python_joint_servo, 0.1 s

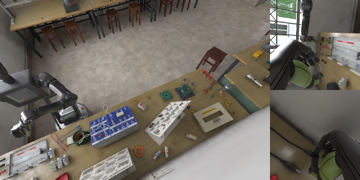R joints 29 57 -20 68 23 -80 78, 467 -645 824, 3 1 -100, 11 -99 0, 0, tips 18 36 105, 19 56 107, 6 44 64, -9 41 57, -21 41 52. L joints 79 30 -45 98 104 -83 -70, 468 27 1148, 47 -35 -81, 59 81 -1, 25, tips 15 -27 124, 21 -67 126, 4 -67 126, -13 -67 121, -27 -69 109. Torso joints 413. Base. Camera 971 683 2018, -48 19 -86, 43 90 -4
right.servo_j([0.514, 0.994, -0.343, 1.182, 0.400, -1.405, 1.367])
right.gripper.move(0.000)
right.move_thumb(0.018, 0.036, 0.105)
right.move_index(0.019, 0.056, 0.107)
right.move_middle(0.006, 0.044, 0.064)
right.move_ring(-0.009, 0.041, 0.057)
right.move_little(-0.021, 0.041, 0.052)
left.servo_j([1.375, 0.525, -0.793, 1.708, 1.817, -1.446, -1.227])
left.gripper.move(0.025)
left.move_thumb(0.015, -0.027, 0.124)
left.move_index(0.021, -0.067, 0.126)
left.move_middle(0.004, -0.067, 0.126)
left.move_ring(-0.013, -0.067, 0.121)
left.move_little(-0.027, -0.069, 0.109)
torso.move(0.413)
base.move(0.000, 0.000, 0.000)

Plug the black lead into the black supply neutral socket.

right.servo_j([0.579, 1.075, -0.331, 1.282, 0.485, -1.531, 1.330])
right.move_thumb(0.019, 0.046, 0.100)
right.move_index(0.021, 0.047, 0.102)
right.move_ring(-0.010, 0.041, 0.057)
right.move_little(-0.021, 0.040, 0.052)
left.servo_j([1.376, 0.523, -0.793, 1.706, 1.818, -1.447, -1.226])
left.move_thumb(0.015, -0.026, 0.124)
left.move_index(0.021, -0.068, 0.126)
